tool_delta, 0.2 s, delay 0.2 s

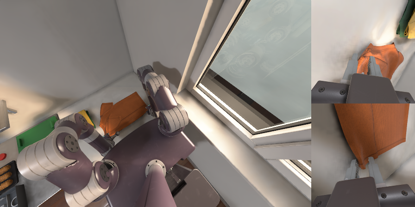R -66 856 373, -37 80 47, -49 -60 63, 26. L -374 857 133, -37 80 47, -49 -59 64, 26. Base. Camera 886, 0 90 45, 100 0 0

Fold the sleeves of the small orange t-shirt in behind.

R500500486 L500500485500500500500 B500500500
